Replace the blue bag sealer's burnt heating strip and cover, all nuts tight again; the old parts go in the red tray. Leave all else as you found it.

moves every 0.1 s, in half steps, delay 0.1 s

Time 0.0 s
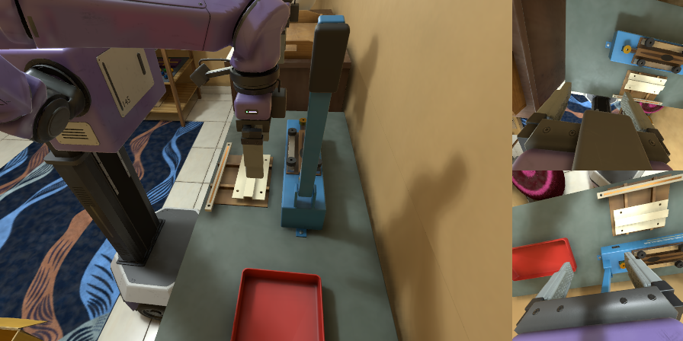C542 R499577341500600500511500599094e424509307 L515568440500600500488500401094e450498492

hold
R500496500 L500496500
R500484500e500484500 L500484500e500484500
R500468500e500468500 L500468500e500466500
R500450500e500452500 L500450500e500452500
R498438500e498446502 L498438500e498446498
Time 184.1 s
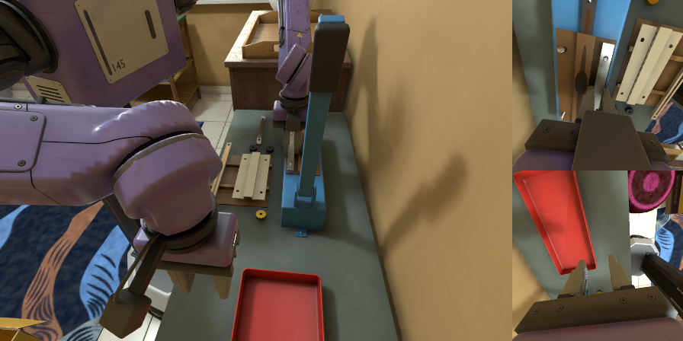C542 R482588287500600500401500512040e401514278 L520612388500600500401500512015e513509457

L500486500
L500480500500500500504
L500474500
L500472500e498490513
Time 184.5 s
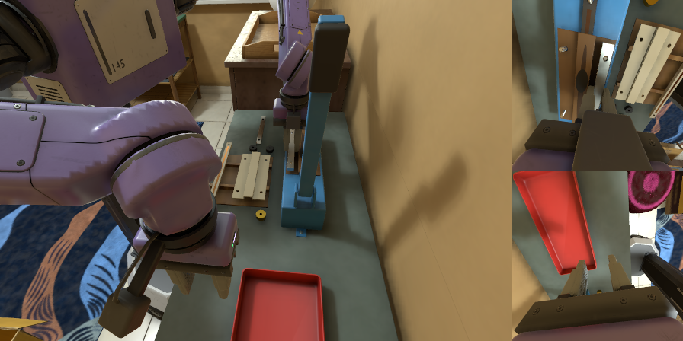C542 R482588287500600500401500512040e401514278 L520609389500600500401500512015e513507458

L500472500
L500476500
L500484500
hold
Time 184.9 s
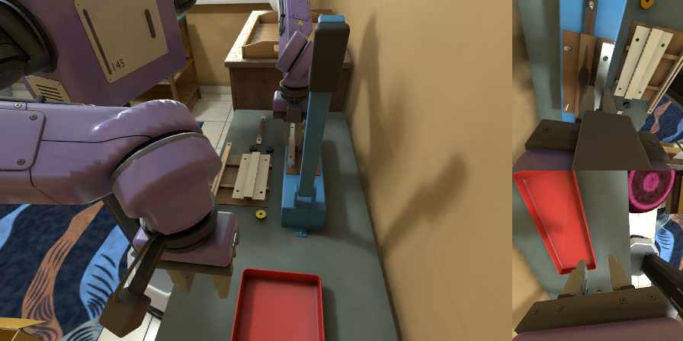C542 R482588287500600500401500512040e401514278 L520605389500600500401500512015e512505460

hold
hold
L496488525
L489480554
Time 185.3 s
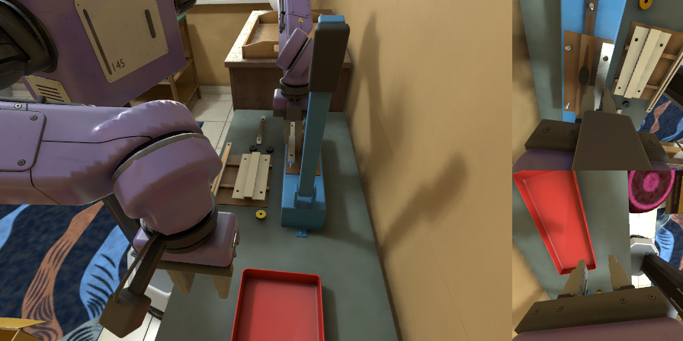C542 R482588287500600500401500512040e401514278 L520604389500600500401500512015e512505460

L482482590
L475490615e480486610
L471498629e472496626
L472502633e464506631
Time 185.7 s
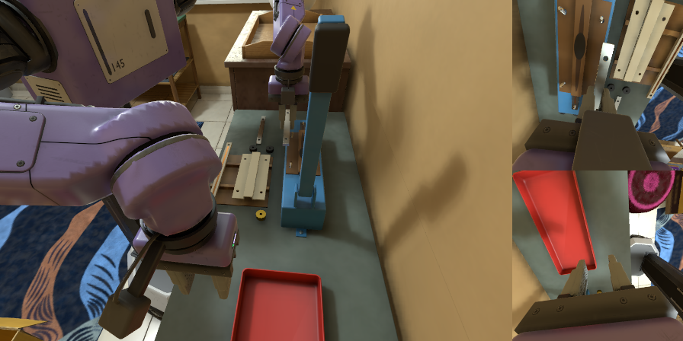C542 R482588287500600500401500512040e401514278 L517601407500600499401500512015e509502478

L471510631e455516628
L470524627e450532627
L473552611
L477580593
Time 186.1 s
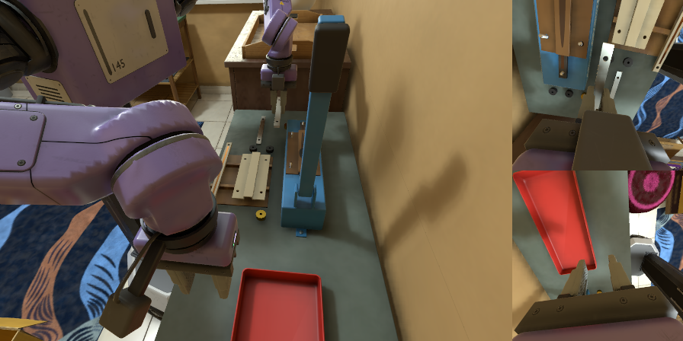C542 R482588287500600500401500512040e401514278 L512605429500600499401500512015e501507501

L482598574
L486602556e499552523
L491592537
L496580521
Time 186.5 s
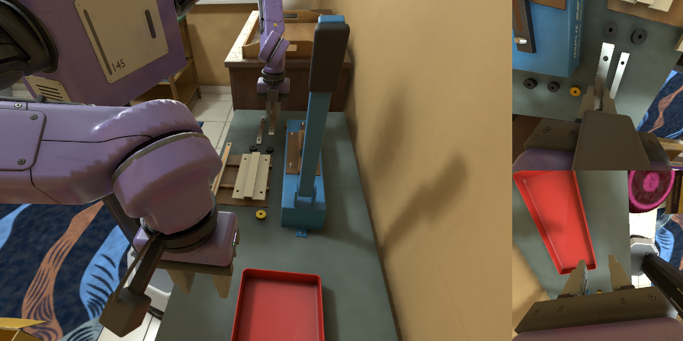C542 R482588287500600500401500512040e401514278 L510623440499600500401499512015e501516506

L498560508
L498542501
L500522500
L500508500
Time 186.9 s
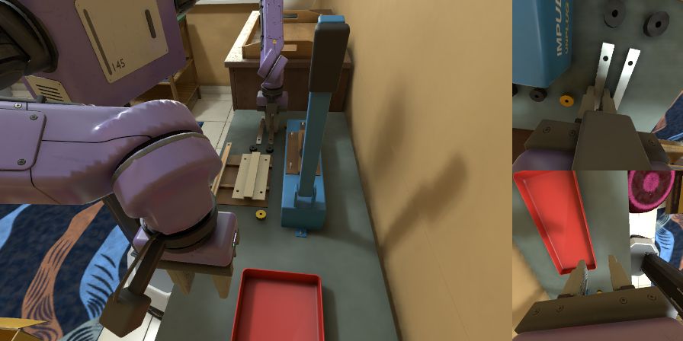C542 R482588287500600500401500512040e401514278 L509631441500600500401500512015e504519502

hold
hold
hold
L500500500
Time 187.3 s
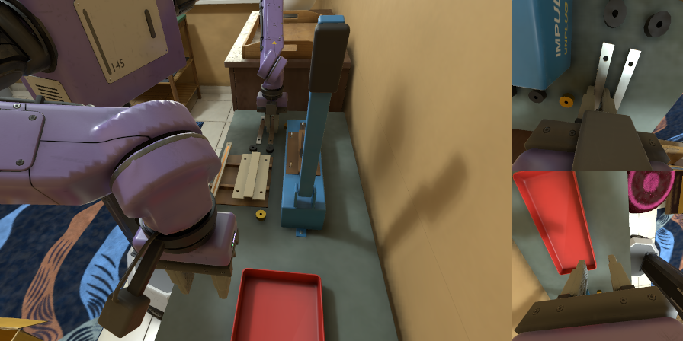C542 R482588287500600500401500512040e401514278 L509631441500600500401500512015e504519502

hold
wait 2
R504504528 L500500500500500500515
R510508559
R517512591
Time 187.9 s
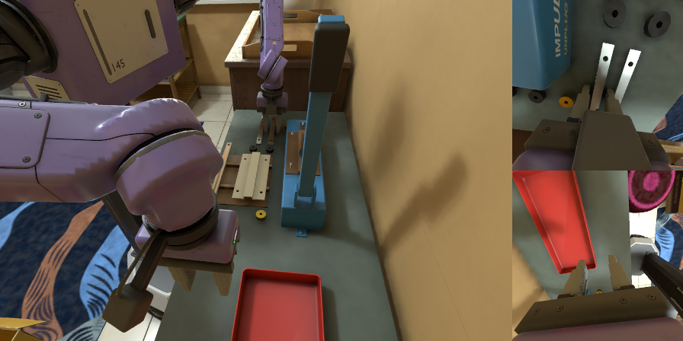C542 R482589291500600500401500513040e402513279 L509631441500600500401500512030e504519502

R520514613
R520516622e563482517
R522518625e570482522 L501496502
R521518623e576484528 L500476500
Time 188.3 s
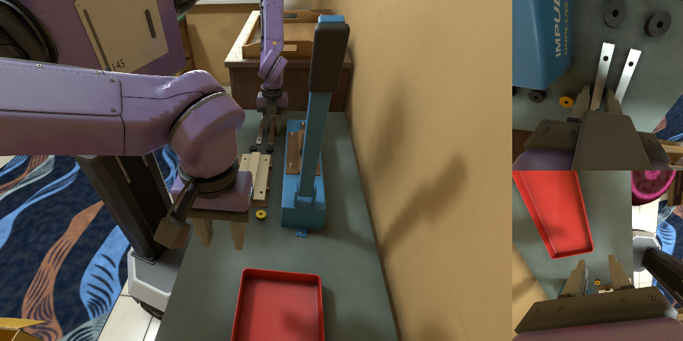C542 R486592311500600500401500512040e413509282 L509631441500600500401500512030e504519502

R522518625e582482536 L500450500
R521518626e586484543 L503420498
R521516626e588486549 L507400496
R521516626e587490557 L514390492500498500500
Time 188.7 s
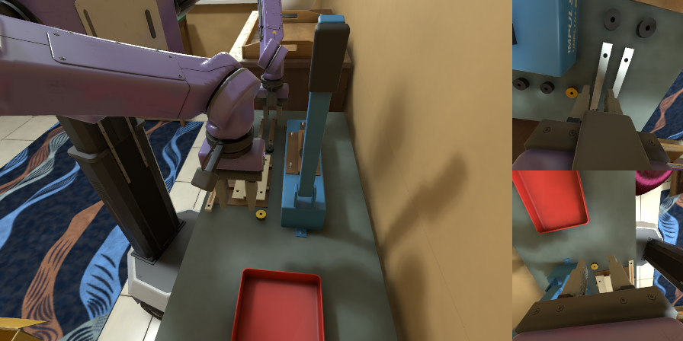C542 R491595333499600500401499512040e428506289 L510619441500600500401500512030e499514508

R522516625e586494564 L518388487
R522518625e585500569 L526394485
R522518625499498498500e582500576 L530402483500500500512
R522518625e578504582 L530424483
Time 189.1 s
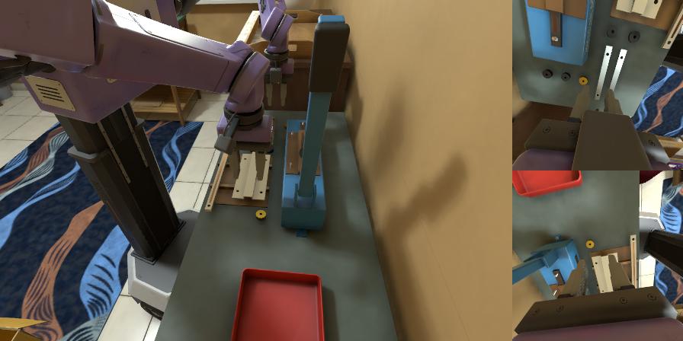C542 R495598355499600499401499512040e444505301 L514600439500600500401500511032e493509512

R524516624e572508588 L524446486
R537516619502500499500e567516591 L514470492
R553514610e563528591
R580510588
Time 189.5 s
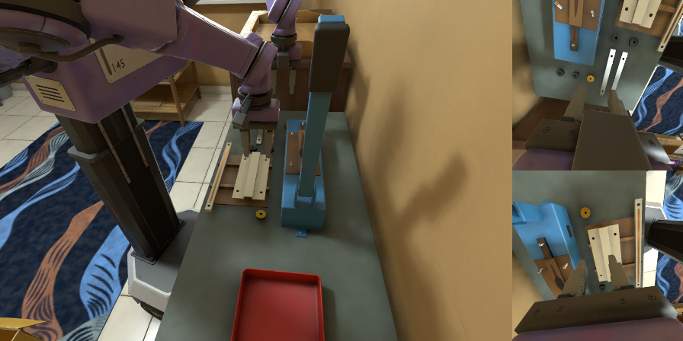C542 R501601376500600499401500512040e456508317 L517593437500600500401500511042e493506511

R601506565
R612504545
R612504531
R593502523
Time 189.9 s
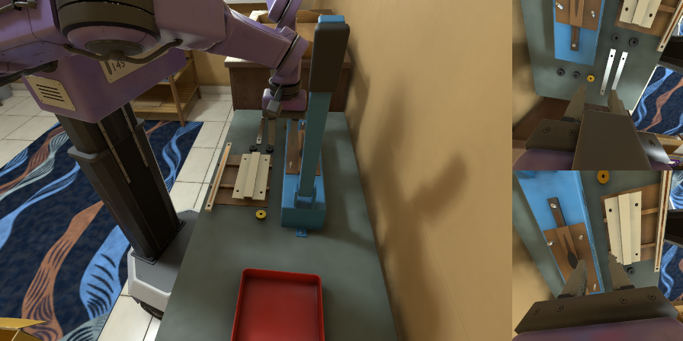C542 R519602386499600499401499512040e464516331 L517593437500600500401500511042e493506510

R571500515
R541498507
hold
hold
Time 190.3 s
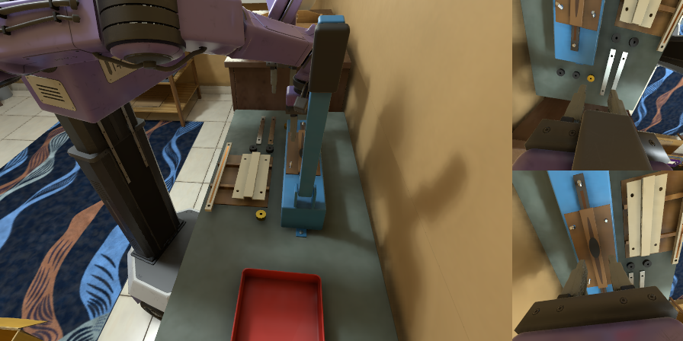C542 R528602388500600500401500512040e466520338 L517593437500600500401500511042e493506511

hold
R502500499
hold
hold
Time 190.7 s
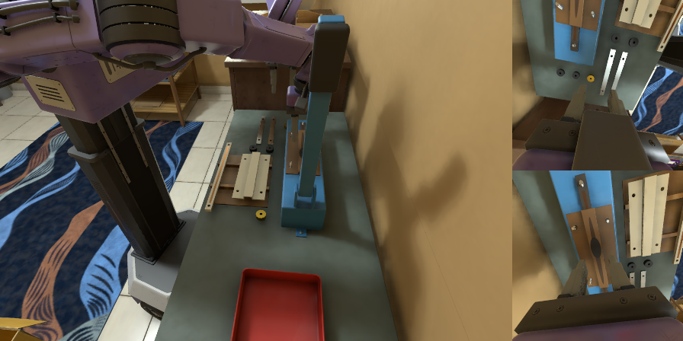C542 R528602388500600500401500512040e466520338 L517593437500600500401500511042e493506511

R499514498
R499528498e502520499
R499538498e503526501
R500538500e505528504
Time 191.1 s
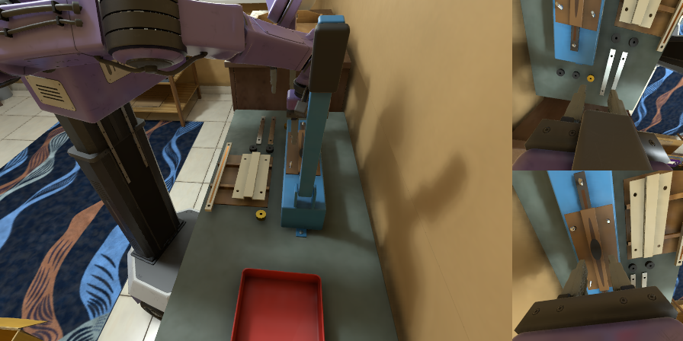C542 R528606388500600500401500512040e467523338 L517593437500600500401500511042e493506511

R500534500
R500530500
hold
R500508500
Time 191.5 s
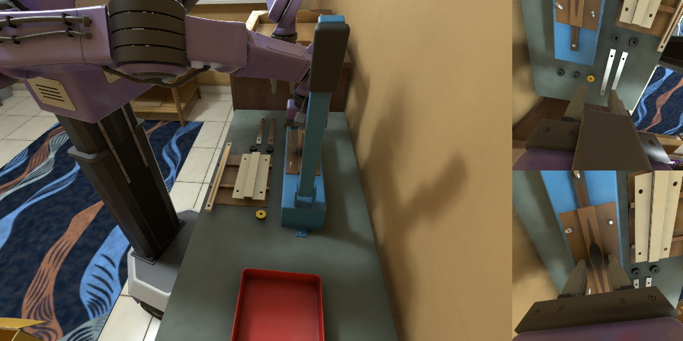C542 R528612388500600500401500512040e467526339 L517593437500600500401500511042e493506511

hold
R499500498500500500475
hold
hold
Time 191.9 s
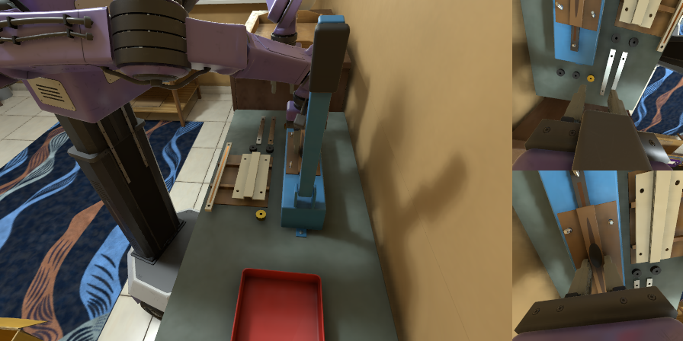C542 R528612388500600500401500512023e467526339 L517593437500600500401500511042e493506511

R500500500
R500498500
R500482500
R500464500
R500450500
R500450500
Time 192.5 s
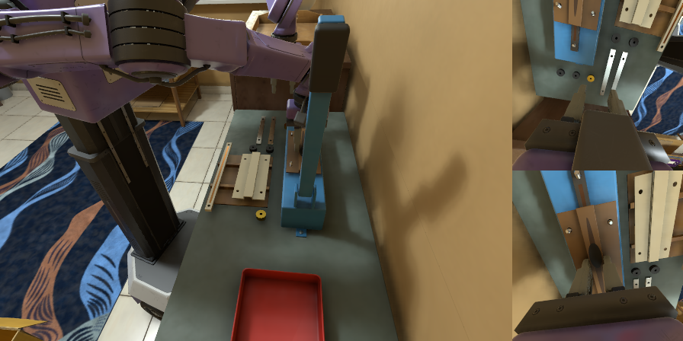C542 R528608387500600500401500512024e467523338 L517593437500600500401500511042e493506511

R500466500
hold
R500496500
hold
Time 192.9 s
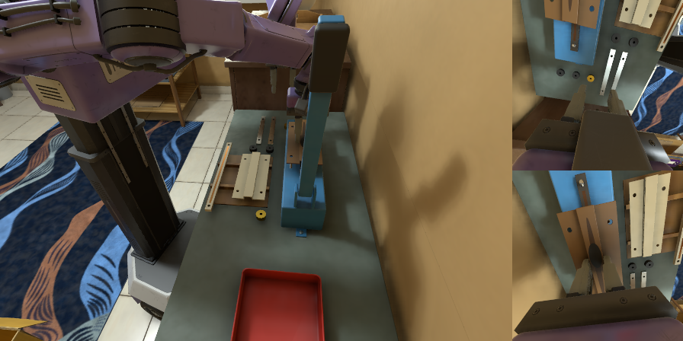C542 R528603388500600500401500512024e466521338 L517593437500600500401500511042e493506511

hold
R471494493
R441490485e484470447
R406490475
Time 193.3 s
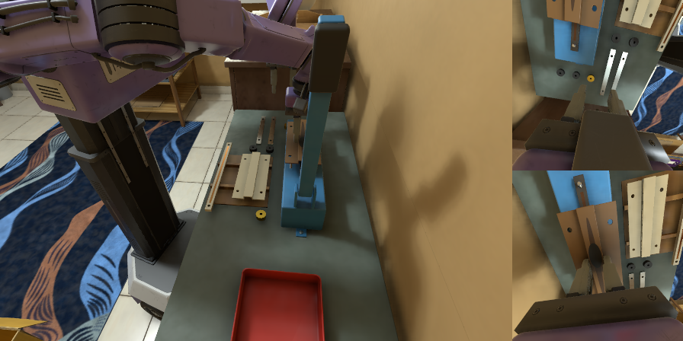C542 R524602387500600500401500512024e465518334 L517593437500600500401500511042e493506511

R385494466
R380498450 L499498498
R388502432e451458413
R416504407e445474407
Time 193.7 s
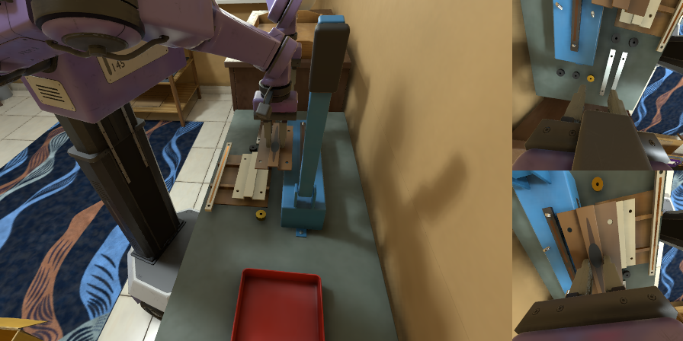C542 R505602379501600500401501512024e458509320 L517593437500600500401500511042e493506511

R443506387e441490403
R466508370e434498404
R477510366e431504410
R481510364e428510417
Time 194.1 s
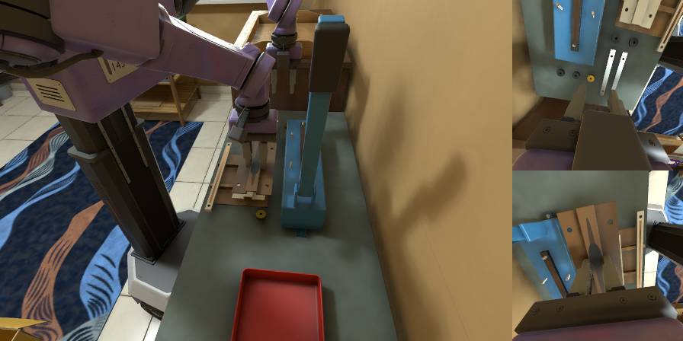C542 R496603358500600500401500512024e447508303 L517593437500600500401500511042e493506511

R480510367e425514423
R480510367e420516428
R481510364e421518437
R483508365e420518444
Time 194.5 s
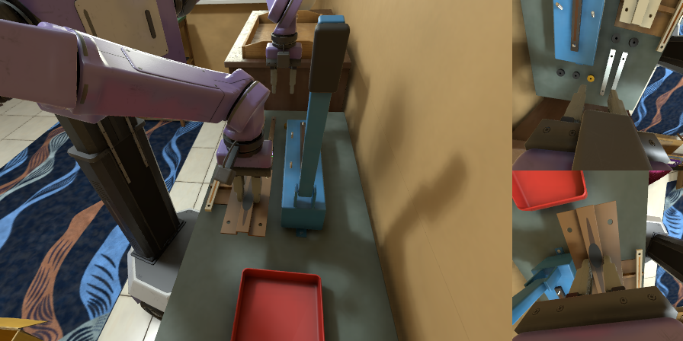C542 R493605335500600500401500512024e433511290 L517593437500600500401500511042e493506511

R486510365e425520453
R496512367e438522464
R509516369e458524475
R529518371e483526487
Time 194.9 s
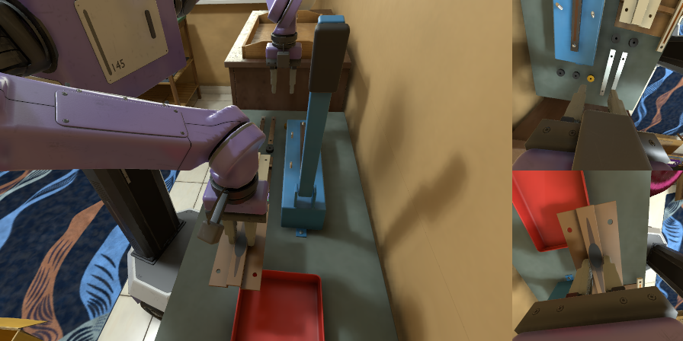C542 R491607311500600500401500511024e422515283 L517593437500600500401500511042e493506511

R545520376500502500500e504530495
R554522380
R557522381
R557522385
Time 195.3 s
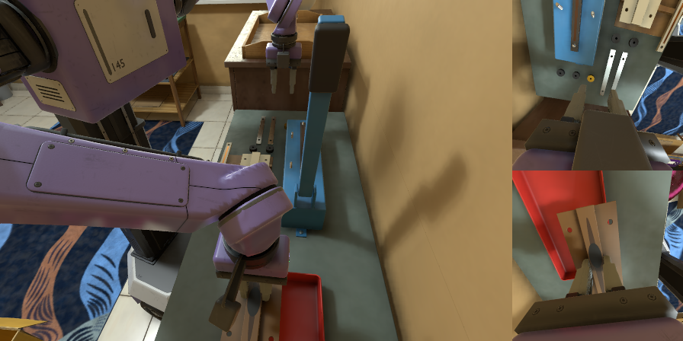C542 R499611289499600501401499512024e424520283 L517593437500600500401500511042e493506511

R555520391
R547516412
R534512435
R522506465
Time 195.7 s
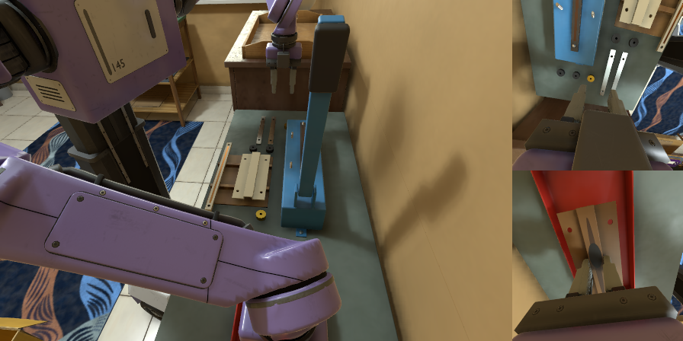C542 R507614272499600501401499512024e432526286 L517593437500600500401500511042e493506510

R510502485
hold
hold
hold
hold
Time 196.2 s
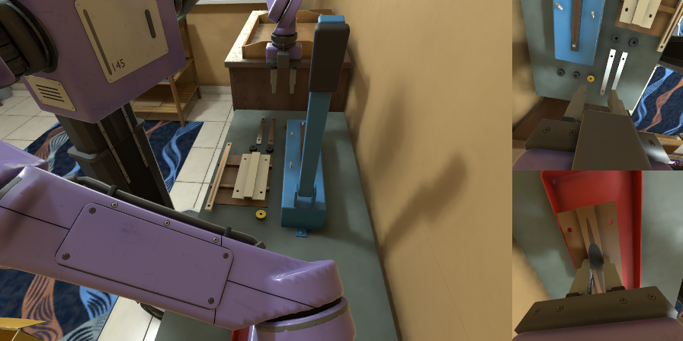C542 R508615270500600500401500512024e433527287 L517593437500600500401500511042e493506510

R506522494500498500500
R509546488500494500500
R508566489
R505568493
R502556499e509536511
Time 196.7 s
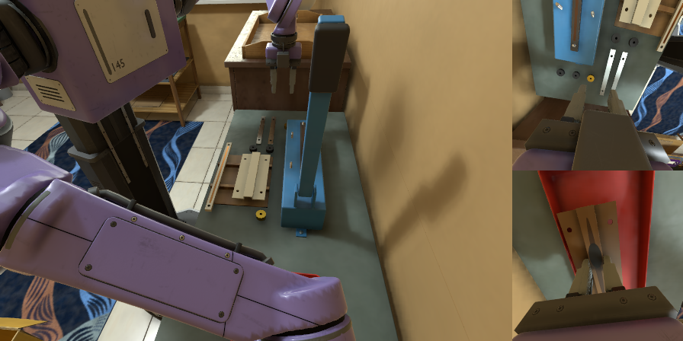C542 R510623268500600501400500510024e437534290 L517593437500600500401500511042e493506510

R500538500e507528508
R498520501e499516503
hold
hold
